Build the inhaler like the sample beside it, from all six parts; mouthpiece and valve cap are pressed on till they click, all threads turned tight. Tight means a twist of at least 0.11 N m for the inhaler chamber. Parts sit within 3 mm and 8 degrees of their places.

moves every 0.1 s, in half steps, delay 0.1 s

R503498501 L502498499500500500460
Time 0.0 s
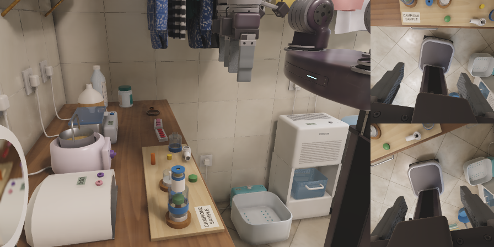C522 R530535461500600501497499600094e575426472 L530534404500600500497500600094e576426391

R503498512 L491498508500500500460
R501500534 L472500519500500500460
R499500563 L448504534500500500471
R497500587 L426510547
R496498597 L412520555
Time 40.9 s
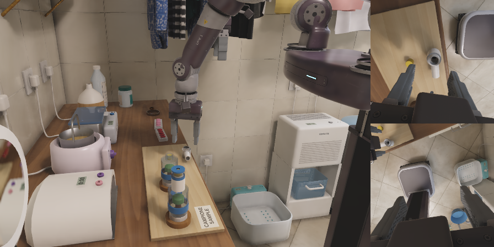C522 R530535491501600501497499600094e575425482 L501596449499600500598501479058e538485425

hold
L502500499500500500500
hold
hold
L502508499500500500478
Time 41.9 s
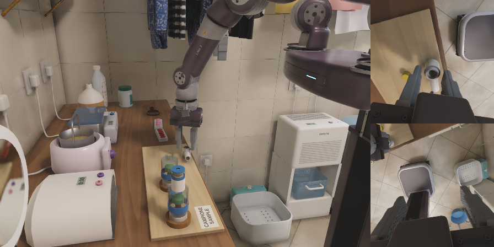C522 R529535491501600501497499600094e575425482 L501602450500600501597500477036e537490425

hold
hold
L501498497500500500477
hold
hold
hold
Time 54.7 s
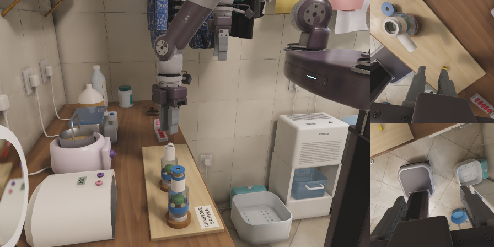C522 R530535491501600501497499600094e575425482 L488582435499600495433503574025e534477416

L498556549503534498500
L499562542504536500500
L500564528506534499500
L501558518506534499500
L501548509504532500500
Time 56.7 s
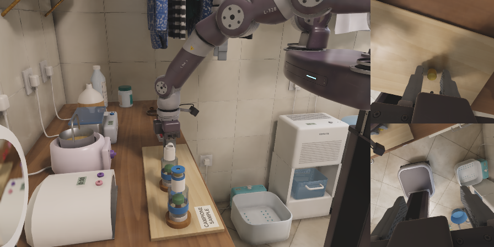C522 R530535491501600501497499600094e575425482 L488608446500600500472500596029e532502421

hold
hold
hold
L503494498500502500496
L502478496500510500500
L503456494500520500500
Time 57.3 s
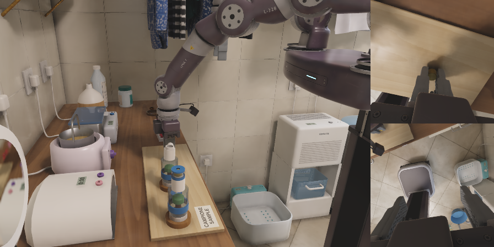C522 R530535491501600501497499600094e575425482 L488606446500600500475500597015e532501421

L503432485500528500500
L503414473500532500500
L506412458500532500500
L505416444499534498500
L507426432499534498500
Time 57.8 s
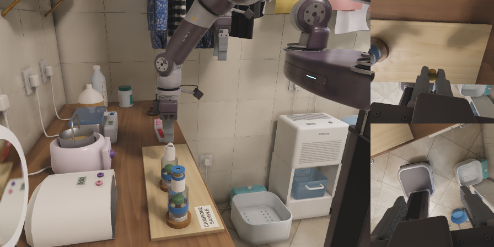C522 R530535491501600501497499600094e575426482 L488584436500600501505499600015e533480415

L505436421499534498500
L506448414499534498500
L508462410499534498500
L506476411498534501500
L506488418498532501500
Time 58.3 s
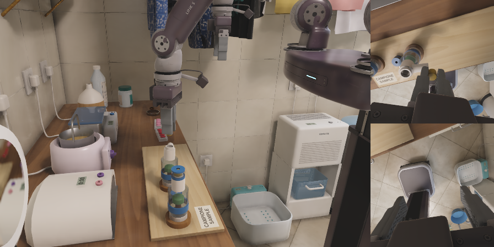C522 R530535491501600501497499600094e575426482 L489575417500600501532499595015e535466402

L506502439497530499500
L505514460499526498500
L502514480500516500500
hold
hold
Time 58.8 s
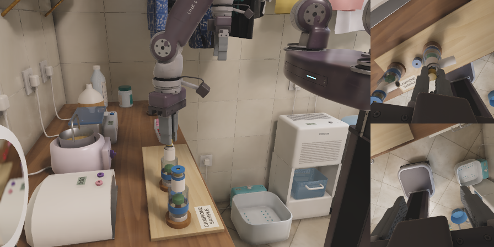C522 R529535491501600501497499600094e575426482 L489577407500600501549499587015e534466397

hold
hold
hold
L502502499
L500506500
L500508500
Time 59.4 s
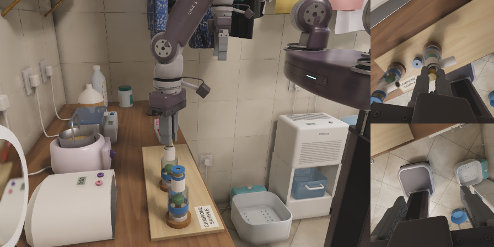C522 R530535491501600501497499600094e575426482 L489577407500600501549499587015e534467397

L502508499
L503510498
L502498499
hold
hold
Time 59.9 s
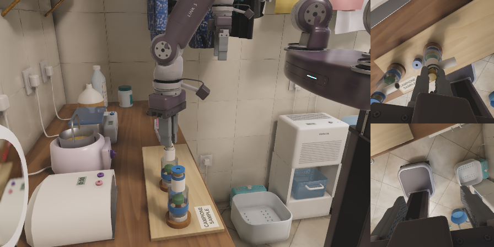C522 R529535491501600501497499600094e575426482 L489578407500600501549499587015e533467397

hold
hold
hold
hold
L503496498
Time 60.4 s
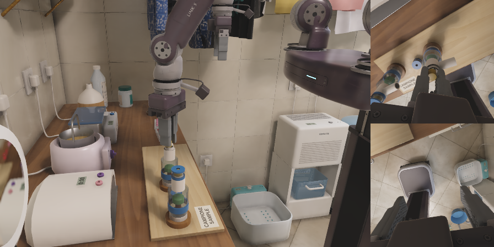C522 R530535491501600501497499600094e575425482 L489578407500600501549499587015e533467397

L503494498
hold
L503498501
L503502501
L503506501
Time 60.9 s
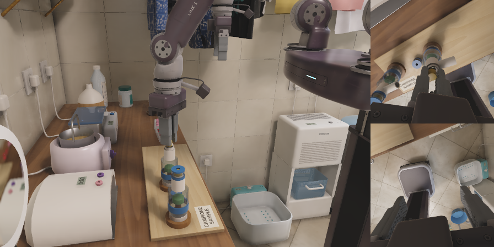C522 R530535491501600501497499600094e575425482 L490577407500600501549499587015e534467397

L502508499
L502510499
L503510498
L503512498
hold
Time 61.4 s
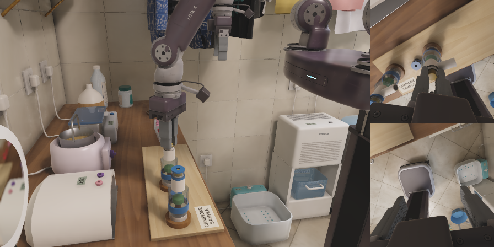C522 R530535491501600501497499600094e575425482 L489579408500600501549499587015e533468397

L502498499
hold
hold
hold
hold
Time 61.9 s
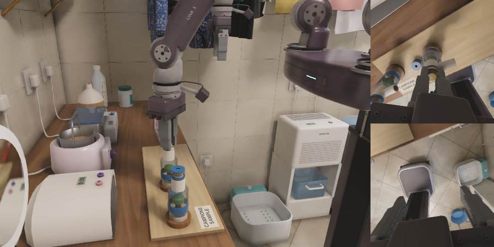C522 R529535491501600501497499600094e575426482 L489579408500600501549499587015e533468397

hold
hold
L503498498500500500540
L503498498500500500540
L502498499500500500540
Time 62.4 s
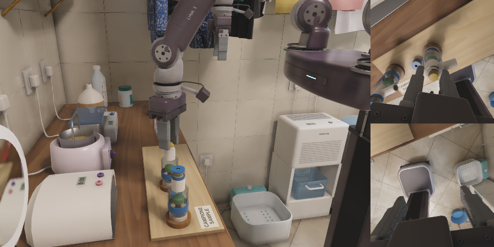C522 R530535491501600501497499600094e575425482 L490579407500600501549499587055e533468397

L503498501500500500538
hold
hold
L502500496500504500500
L507500492500514500500
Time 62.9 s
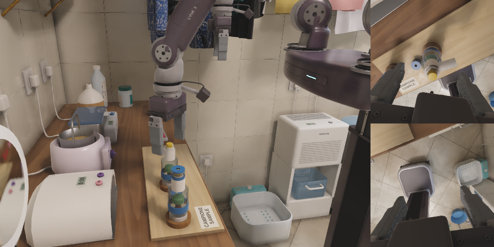C522 R530535491501600501497499600094e575425482 L490579407500600501551499586093e533468397

L513500486500524500500
L520502479500532500500
L524506474500536500500
L526512473500538500500
L523516473500536500500
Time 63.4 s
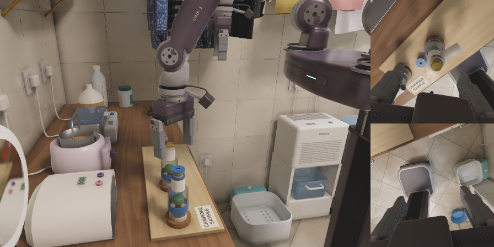C522 R530535491501600501497499600094e575425482 L495582402501600501574499567093e534467395

L523522475500536500500
L520524479498538501500
L517528481498538501500
L516530484500538500500
L513532486500536500500
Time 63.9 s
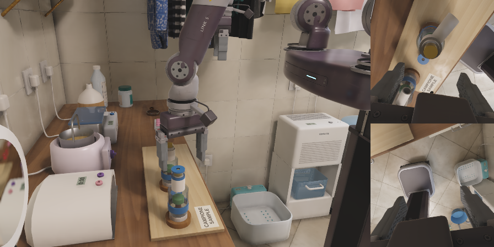C522 R530535491501600501497499600094e575426482 L499589396501600500592499538093e533470392

L512534489500536500500
L510534490500534500500
L509534492500528500500
L506532494501516502500
L504528495
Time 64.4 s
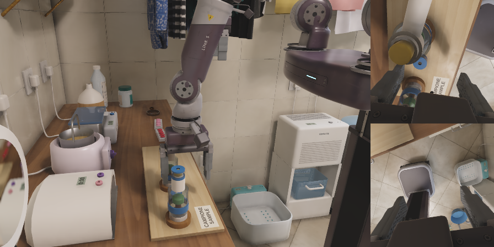C522 R530535491501600501497499600094e575425482 L501598395501600500599499516093e531477391

L503522498
L503514498
L502506499
hold
hold
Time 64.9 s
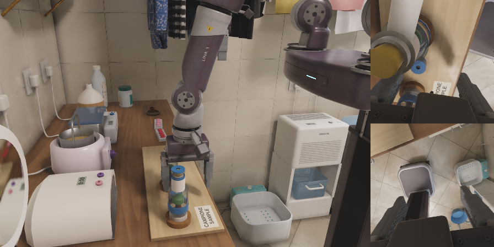C522 R530535491501600501497499600094e575425482 L501601394500600500599500516093e530480390

hold
hold
hold
L501500502
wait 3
L502508499
L502518499
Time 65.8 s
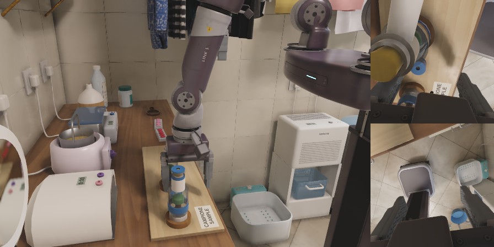C522 R530535491501600501497499600094e575425482 L501602394500600500599500516093e529481391

L502524499
L500524500
L502520499
L503514501
L502506499
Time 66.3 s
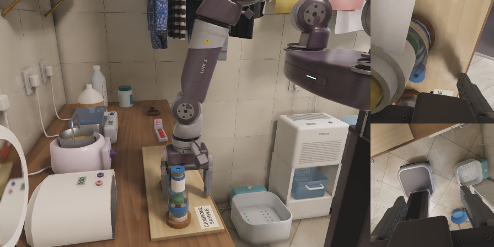C522 R530535490501600501497499600094e575425482 L501608394500600500599500516093e528486391

L502502499
hold
hold
L503498501500500500460
L503498501500500500460
L502498499500500500460
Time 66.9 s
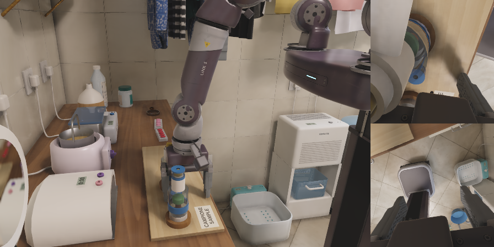C522 R530535491501600501497499600094e575425482 L501608394500600500599500516057e528487391

L502498499500500500463
hold
hold
L502496499
L502480499500500500491
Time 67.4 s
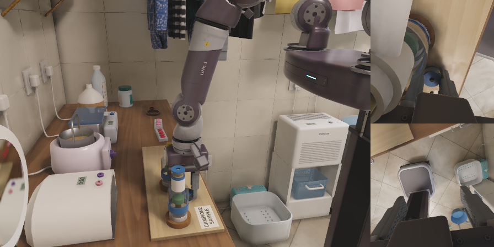C522 R530535491501600501497499600094e575425482 L501608394500600500599499516028e528487391

L502458499
L500430500
L503412501
L501404502
L497402506
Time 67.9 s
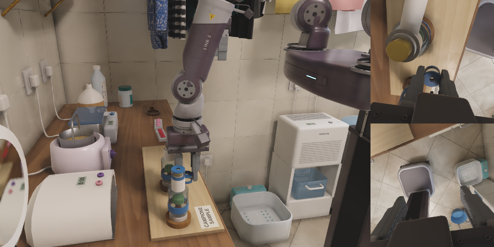C522 R530535491501600501497499600094e575425482 L501588395500600500599500516028e533471390

L483410519
L471420533
L460444546
L458468552
L465494543
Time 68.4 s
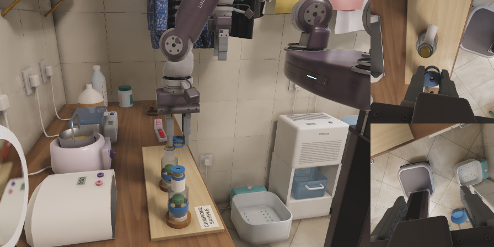C522 R530535491501600501497499600094e575426482 L493573404501600500599499516028e536462395

L477510527
L491510512
hold
L502498499
hold
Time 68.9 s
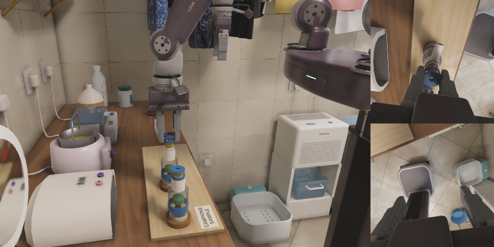C522 R530535491501600501497499600094e575425482 L490575407501600500599499516028e534465397

L502500499
L502504499
L502508499
L502508499
L502508499
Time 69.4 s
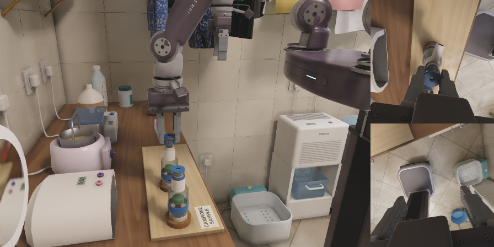C522 R530535491501600501497499600094e575426482 L490576407501600500599499516028e534466397

L502510499
L503510501
L503510501
L502510499
L502508499
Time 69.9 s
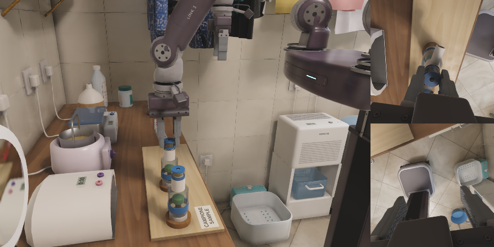C522 R530535491501600501497499600094e575425482 L490580408501600500599499516028e533469398

L502508499
L502498499
hold
hold
hold
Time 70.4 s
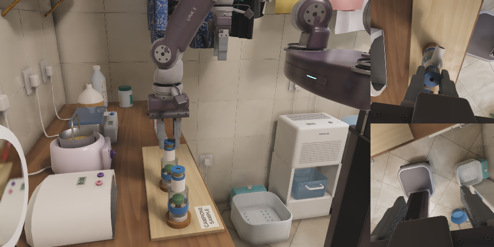C522 R529535491501600501497499600094e575426482 L489580408501600500599499516028e533469398

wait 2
L503500498
L503506498
L503512498
L504516500
L506518499
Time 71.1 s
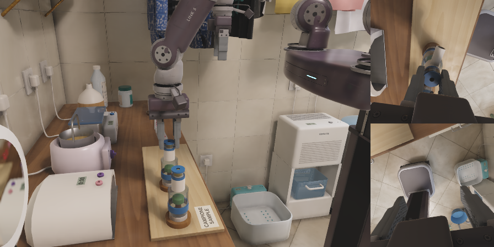C522 R530535491501600501497499600094e575425482 L490580408500600500599500516028e533469398

L504520500
L506520499
L506522499
hold
hold
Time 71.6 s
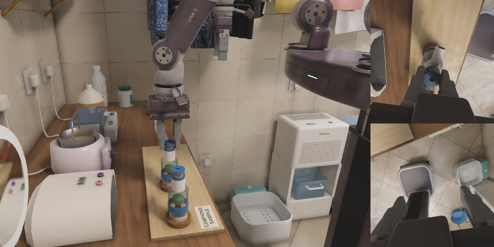C522 R530535491501600501497499600094e575426482 L490580408500600500599500516028e533469398

L499498498
L502496499
L500498500500500500500
hold
hold
hold
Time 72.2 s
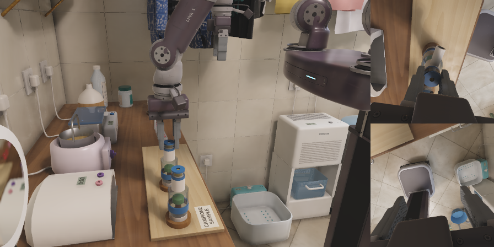C522 R530535491501600501497499600094e575426482 L490580408501600500599499516028e533469398

hold
L502498499500500500520
hold
hold
hold
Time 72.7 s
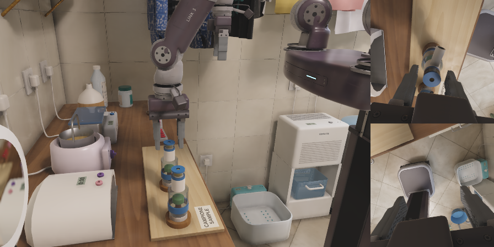C522 R530535491501600501497499600094e575425482 L490580408500600500599500516048e533469398

L502496499
L502482499
L503464498
L511450498
L520444495
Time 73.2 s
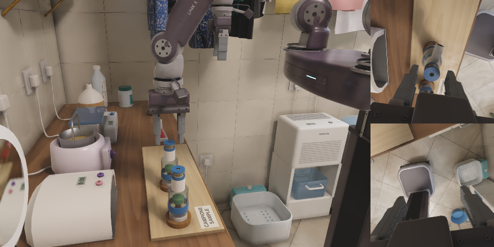C522 R530535491501600501497499600094e575425482 L491572407500600500599500516048e535464397

L542446492
L561452486
L574464485
L578476483
L568488486
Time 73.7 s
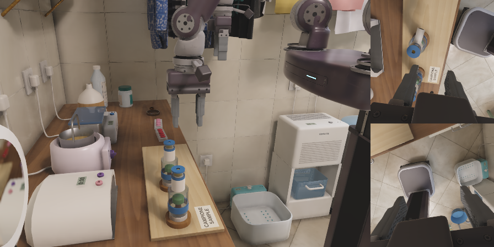C522 R530535491501600501497499600094e575426482 L505563404500600500599500516048e546450395

L551494489
L528498493
hold
hold
hold
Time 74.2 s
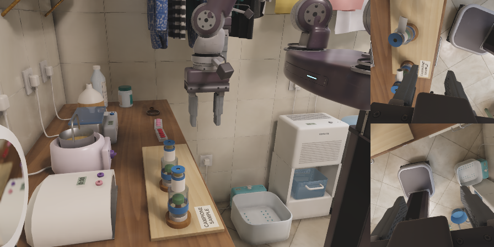C522 R529535491501600501497499600094e575426482 L511563403500600500599500516048e550447394

hold
hold
hold
hold
hold
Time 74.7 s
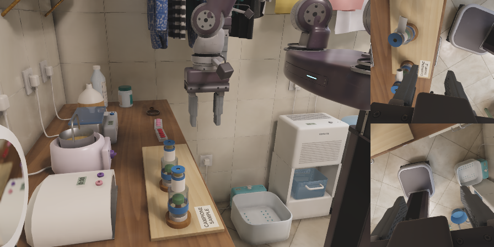C522 R530535491501600501497499600094e575426482 L512563403500600500599500516048e549447394

hold
hold
hold
hold
hold
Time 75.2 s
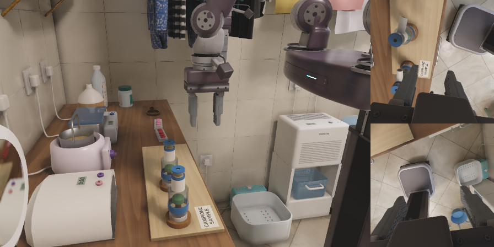C522 R530535491501600501497499600094e575426482 L511563403500600500599500516048e549447394

done
